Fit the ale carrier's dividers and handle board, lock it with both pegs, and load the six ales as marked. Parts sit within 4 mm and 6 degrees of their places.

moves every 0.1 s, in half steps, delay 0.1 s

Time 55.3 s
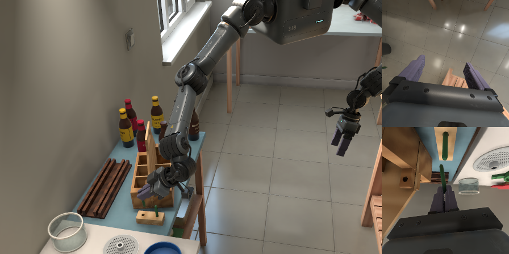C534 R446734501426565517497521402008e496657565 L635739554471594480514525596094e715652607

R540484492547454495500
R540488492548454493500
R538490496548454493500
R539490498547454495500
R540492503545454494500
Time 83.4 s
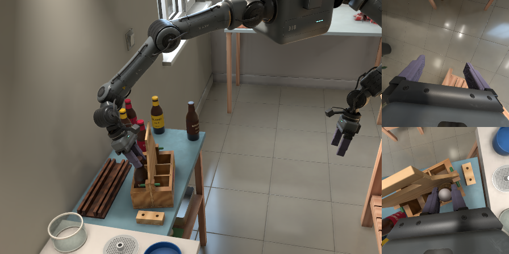C534 R445721530545588487473500404030e475617574 L635739554471594480514525596094e715652607

hold
hold
R500502500
R497494501500502500500
R491478501
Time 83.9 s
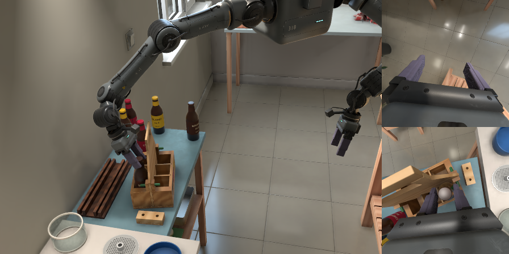C534 R445721530545588487472500404039e475617574 L635739554471594480514525596094e715652607

R481460503500510500517
R479448511500522500500
R482444529501536498500
R481444553501554498500
R484454573498566499500
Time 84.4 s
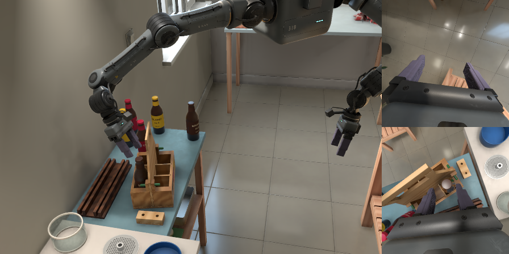C534 R439707536539588475446500416056e475607574 L635739554471594480514525596094e715652607

R487470587498568499500
R493488596500568500500
R497500600500568500500
R501510601501568498500
R505518603501568498500
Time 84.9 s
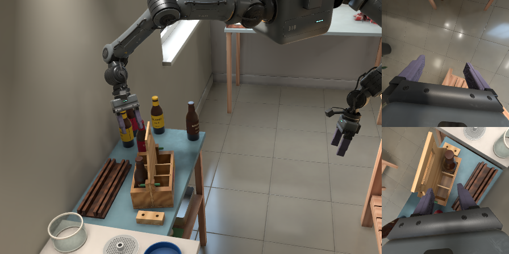C534 R437703560518588456408499461056e477593573 L635739554471594480514525596094e715652607

R508522602500568500500
R510524601500568500500
R510522601500568500500
R508518600500566500500
R507512586501556498500
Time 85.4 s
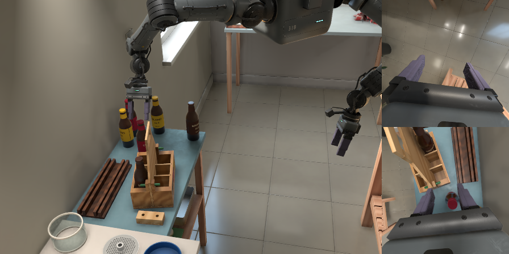C534 R440709588488588454403500526056e475596576 L635739554471594480514525596094e715652607

R504506562501540498500
R500502534502524501500
R499500513
hold
hold
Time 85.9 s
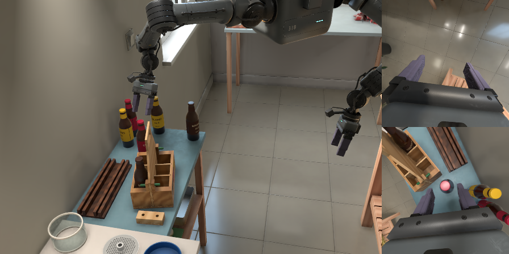C534 R440710600476588460414500550056e474600577 L635739554471594480514525596094e715652607

R501500498500500500500
hold
R499508497
R497522492
R494536487
R491546484
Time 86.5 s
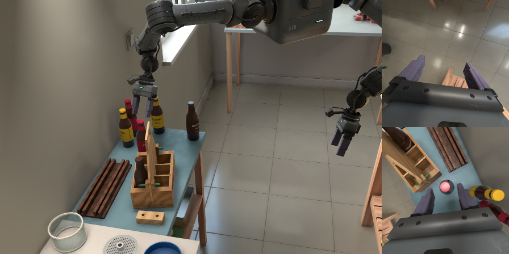C534 R440713599476588460414500550056e474601577 L635739554471594480514525596094e715652607

R491548484
R495540485500498500500
R497526492
R497510497500500500500
hold
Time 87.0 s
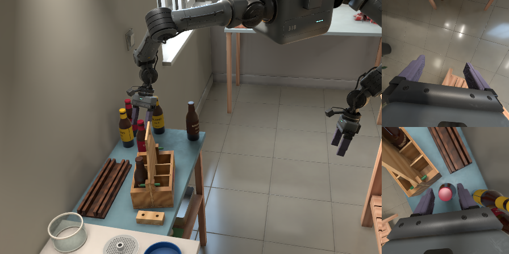C534 R438723596477588459413500550056e473608578 L635739554471594480514525596094e715652607

hold
R500500500500500500462
hold
hold
hold
hold
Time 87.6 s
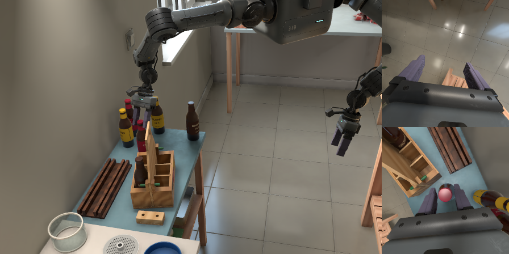C534 R438723595477588459413500550030e473608578 L635739554471594480514525596094e715652607

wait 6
R502500501
R502502501
hold
hold
R503484499500496500500
R502460494500488500500e504482491
R498428482499472502500e510460485
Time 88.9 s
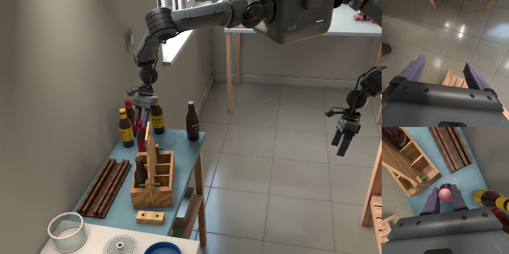C534 R439723595477588459413500549030e473607578 L635739554471594480514525596094e715652607

R499402470499454502500
R502394458498440499500
R497398452499434502500
R499418437499432502500e511446498
R501440425497430501500e509442510
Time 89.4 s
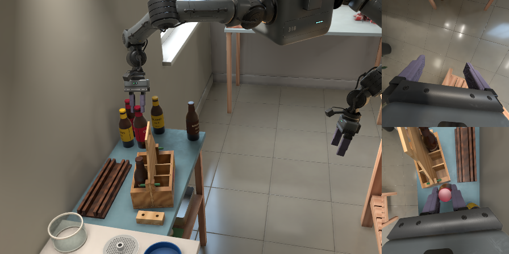C534 R439699587498589454400501506030e477595573 L635738554471594480514525596094e716652607

R503466420497430501500e506450517
R509486417499430502500e503464519
R512498419497430501500e500482517
R513504422497432501500e497506503
R514510426497432501500e496524488
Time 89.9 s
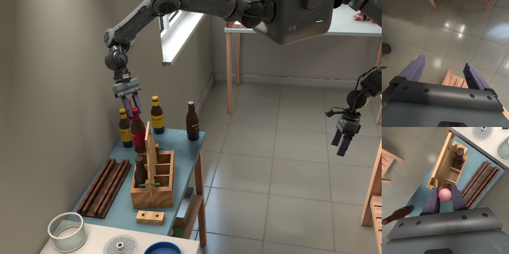C534 R442692563530588464423501436030e478585577 L635739554471594480514525596094e715652607

R516514431497432501500
R514514443497438501500
R512514458498448499500
R507512477498468499500
R501510492498488499500
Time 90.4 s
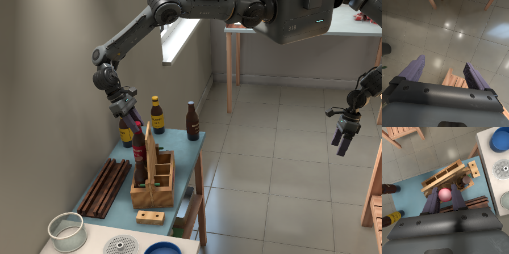C534 R445696548545588485467500406030e477592573 L635739554471594480514525596094e715652607

R498506499
R498506499500500500500
R498504499
R500502500
R500500500
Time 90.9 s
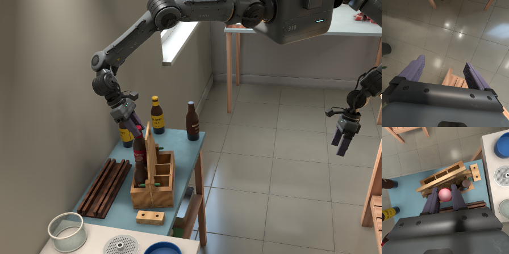C534 R445699547545588487472500404030e477595573 L635739554471594480514525596094e715652607

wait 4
R498496499
hold
R498496499
hold
hold
hold
R499500497
R498504499
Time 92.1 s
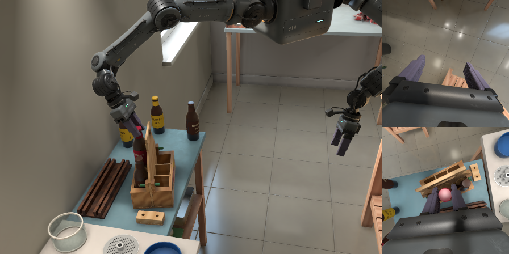C534 R445699547545588487472500404030e477596573 L635739554471594480514525596094e715652607

R500508500
R500508500
R500508500
R498506499
R498506499
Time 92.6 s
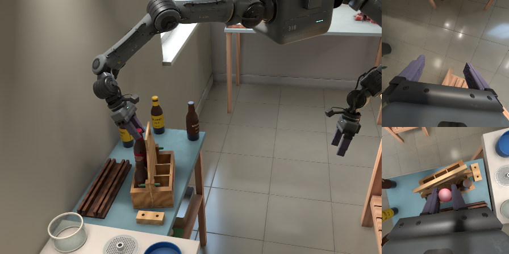C534 R446702547545588487472500404030e476597573 L635739554471594480514525596094e715652607

hold
R498498499
hold
hold
hold
R500512500
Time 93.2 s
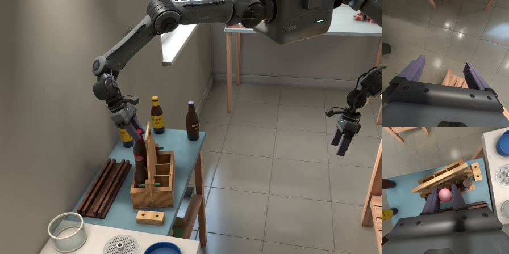C534 R445703547545588487472500404030e476599573 L635739554471594480514525596094e715652607

R500530500
R500546500
R500554500
R500552500
R498546499
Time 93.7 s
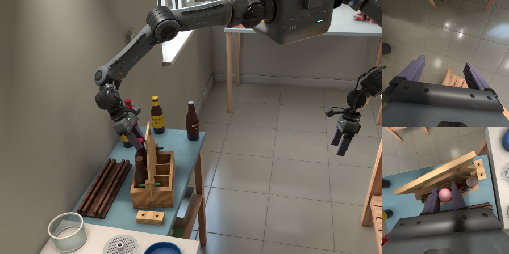C534 R446715547545588487472500404030e475606574 L635739554471594480514525596094e715652607

R498532499
R500518500
R499506497
hold
R498498499500500500500
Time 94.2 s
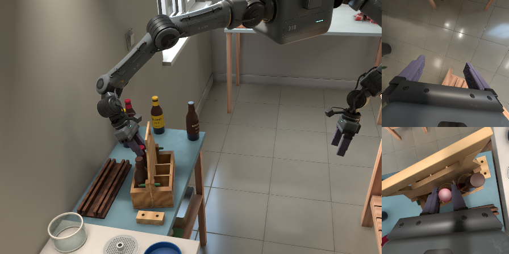C534 R446721547546588487472500404030e474614575 L635738554471594480514525596094e715652607

hold
hold
R500502500500500500510
R500502500500500500509
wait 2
R500498500
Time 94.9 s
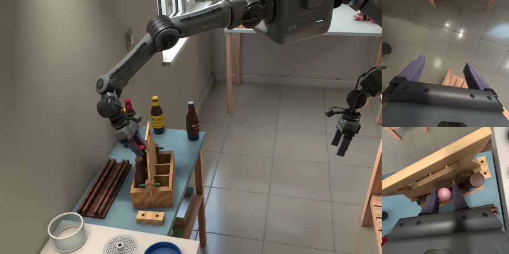C534 R445722547546588487472500404039e474615576 L635739554471594480514525596094e715652607

R495482502
R488466504500500500517
R484460509503504503500
R485462518507510505500
R489470539513518510500
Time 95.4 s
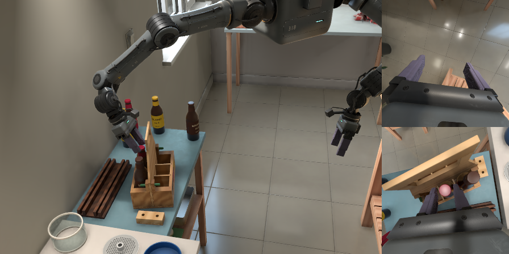C534 R443714548544589487470501405040e474608575 L635739554471594480514525596094e715652607

R493482562518526514500
R498488572520528514500
R500494577520528514500
R502496578520528514500
R503498581522528515500
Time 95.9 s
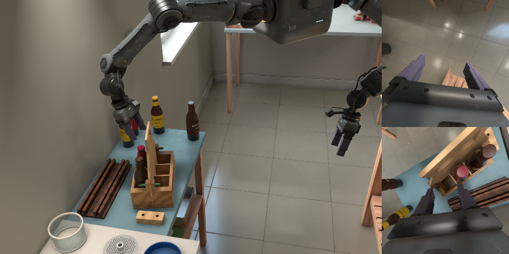C534 R441710564531595493449511415056e479594570 L635739554471594480514525596094e715652607

R505500581522528515500
R507502582520528514500
R508502583520528514500
R510500585522528515500
R510500583521528517500
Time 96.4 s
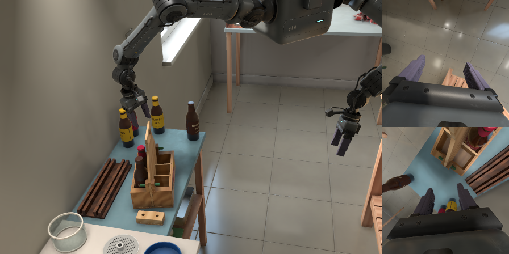C534 R443711587517598506426517435056e483588565 L635739554471594480514525596094e715652607

R510502583519526516500
R511502586520526514500
R511500586520528514500
R513500582520528514500
R515500583520528514500
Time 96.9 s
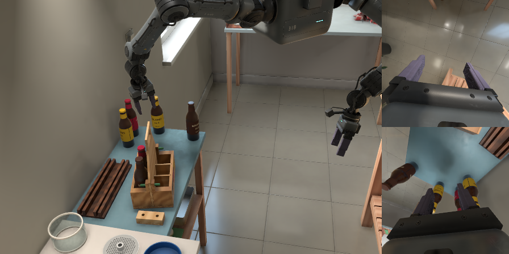C534 R446711611506597522409514460056e484588564 L635739554471594480514525596094e715652607

R514500585522528515500
R514500585522528515500
R513498582520528514500
R512496580518526514500
R508496561515520512500
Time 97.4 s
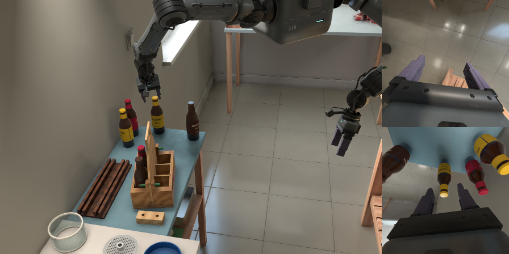C534 R450711634501592540401506488056e482592565 L635739554471594480514525596094e715652607

R504498538510514508500
R502500518505508504500
R500500504502502501500
R500500500
hold
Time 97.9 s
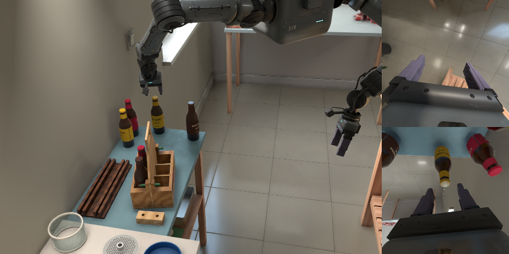C534 R451710644500588547400500500056e481595566 L635739554471594480514525596094e715652607

hold
hold
hold
R500502500
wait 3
R500512504
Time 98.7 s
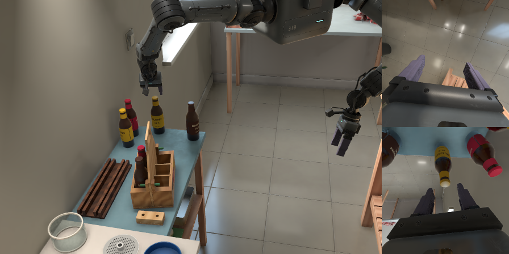C534 R451710644500588547400500500056e480595566 L635739554471594480514525596094e715652607

R500528511
R500542515
R500548515
R499542513
R500532511
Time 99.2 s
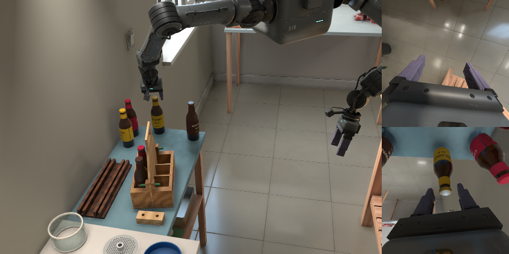C534 R451720647500588547400500500056e477601570 L635739554471594480514525596094e715652607

R500518506
hold
hold
R500500500500500500462
hold
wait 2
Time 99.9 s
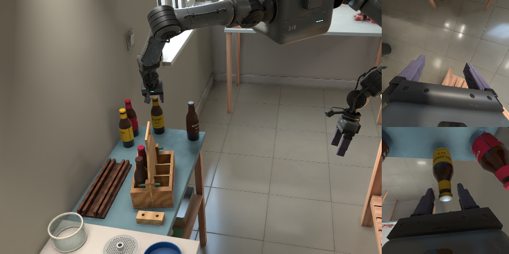C534 R451723648500588547400500500056e476605572 L635739554471594480514525596094e715652607

hold
hold
hold
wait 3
R501482498500504500500
R500462494500512500500
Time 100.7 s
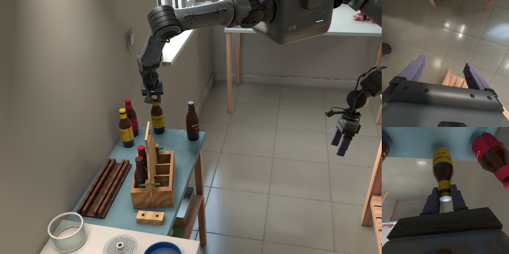C534 R451723648500588547400500500030e476605572 L635739554471594480514525596094e715652607

R497442475502532501500
R495430447502552501500
R492432422501562503500
R487442407501564503500
R484450399500564500500
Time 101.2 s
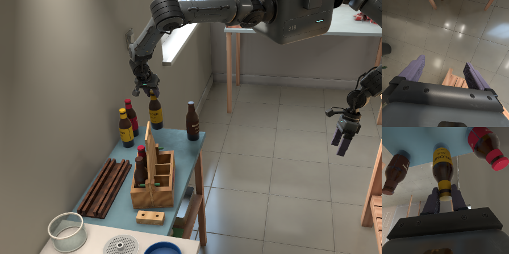C534 R451709637517588544406500535030e480594567 L635738554471594480514525596094e715652607

R481454396500564500500
R479458395499564502500
R475462394499562502500
R474466391500562500500
R475468389500562500500
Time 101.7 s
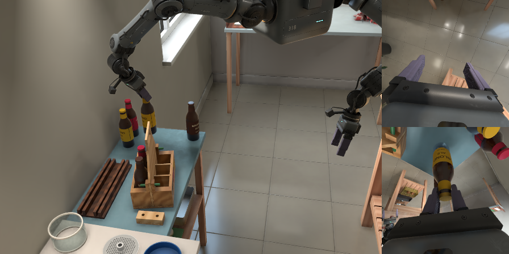C534 R446697609539588526443500582030e480584573 L635738554471594480514525596094e715652607

R476472390500562500500
R482478388499562502500
R492488388499562502500
R502498391500560500500
R516512414500550500500
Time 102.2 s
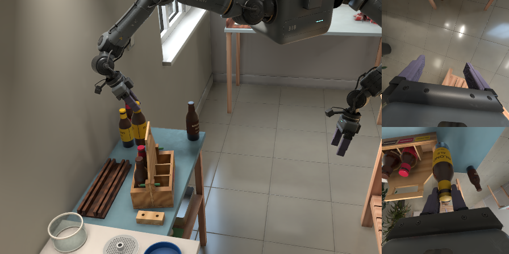C534 R441692578547588501499500600030e476579589 L635739554471594480514525596094e715652607

R525524441498536499500
R521524469498518499500
R509516488
R499510497
R497506501
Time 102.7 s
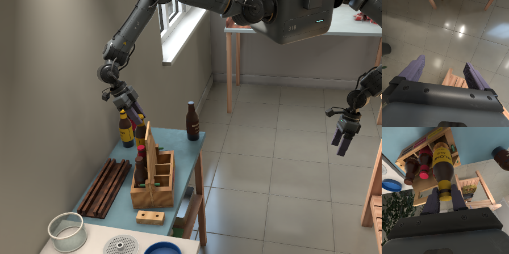C534 R446697564545588487527500596030e475580592 L635739554471594480514525596094e715652607

R499504502500500500500
R500502500
R498500499
hold
hold
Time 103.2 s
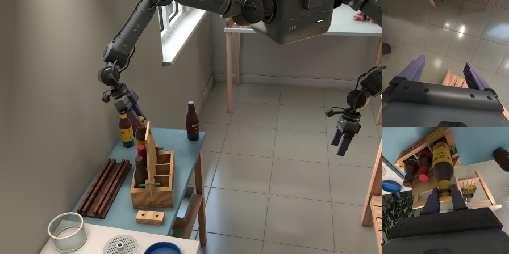C534 R446699564545588487527500596030e474582591 L635739554471594480514525596094e715652607

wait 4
R498496499
hold
hold
hold
R498500499
R498504499
R500508500
R500508500
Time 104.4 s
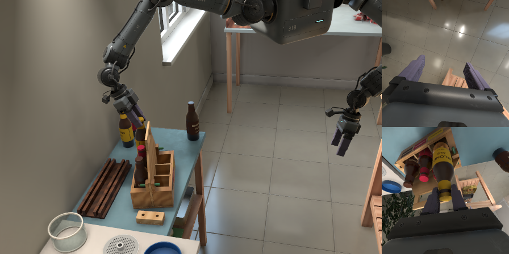C534 R446700564545588487527500596030e474583591 L635739554471594480514525596094e715652607

R498508499
R497508501
R497506501
R498502499
hold
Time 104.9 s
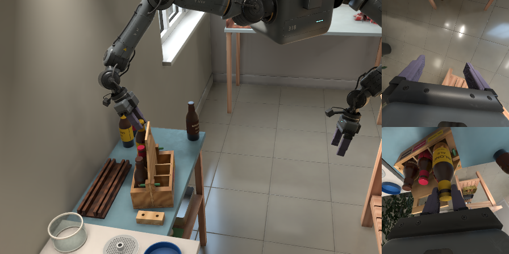C534 R445703564545588487527500596030e473585591 L635739554471594480514525596094e715652607

hold
R500512500
R500530500
R500544500
R498552499
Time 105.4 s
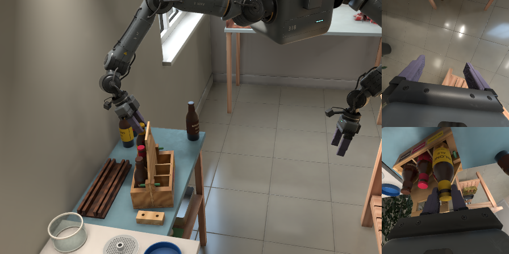C534 R446708564545588487527500596030e472588590 L635739554471594480514525596094e715652607

R498552499
R500546500
R498532499
R498518499
R497506501
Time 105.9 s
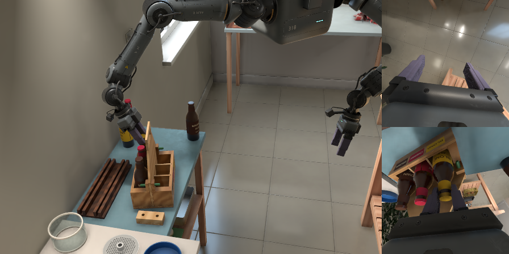C534 R446721564545588487527500596030e470601589 L635739554471594480514525596094e715652607

R497500501
hold
hold
R500500500500500500510
R500500500500500500509
hold
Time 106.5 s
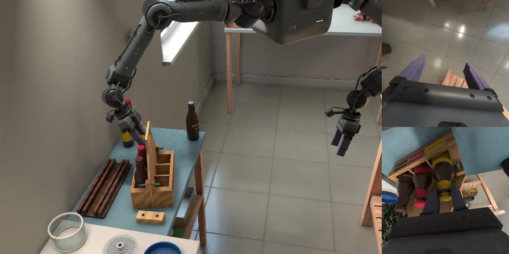C534 R445721564545588487527500596030e470601589 L635739554471594480514525596094e715652607

hold
hold
hold
R498498499
R493484502
R488466504500500500517
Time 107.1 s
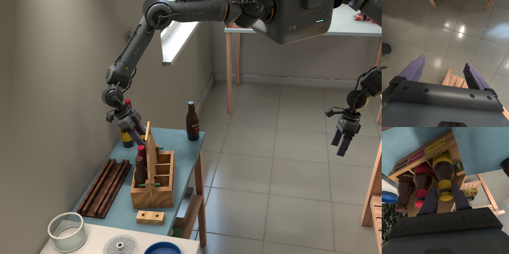C534 R445721564545588487527500596039e470601589 L635739554471594480514525596094e715652607

R480452512505504504500
R474448518508506512500
R471456531514510518500
R470470549519514523500
R472484556520514525500
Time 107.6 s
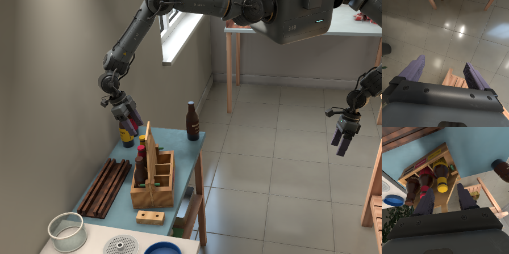C534 R438708572532594494535494593056e474586588 L635739554471594480514525596094e715652607

R474496556521514528500
R474504554521516528500
R477508553520516525500e515488474
R478510550520516525500
R481510548521514528500
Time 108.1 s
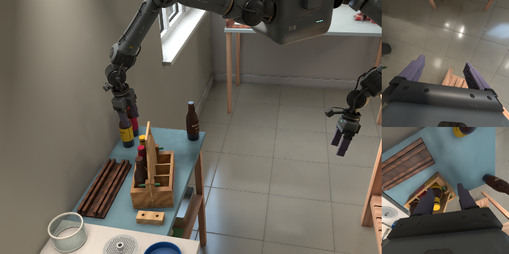C534 R432709585510599508549488586056e477580583 L635739554471594480514525596094e715652607

R482508547521514528500
R483508545522516526500
R483508543522516526500
R483508543520514527500
R483506543520514527500
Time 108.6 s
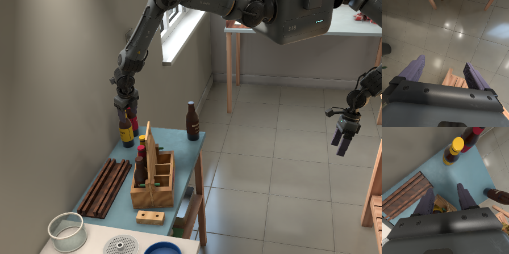C534 R426711598487595528565486575056e479581577 L635739554471594480514525596094e715652607

R484504541522516526500
R485502537522516526500
R485500539521516528500
R487500540521516528500
R487498538521514528500
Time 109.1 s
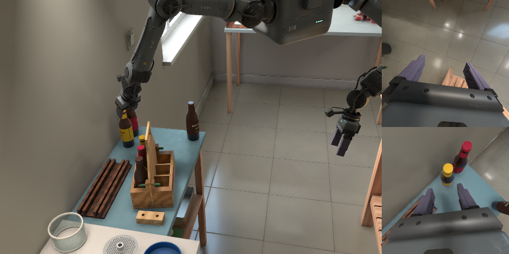C534 R422712610469580552579492560056e478589573 L635739554471594480514525596094e715652607

R487498534520514525500
R488498532518514524500
R492496525516512519500
R496498516510508513500
R497498507506502507500
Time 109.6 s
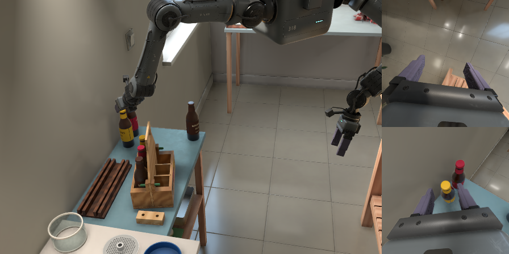C534 R419711617462564566586499550056e477597572 L635739554471594480514525596094e715652607

hold
R500500500500500500500
hold
R499502502
R495510507
R490522515
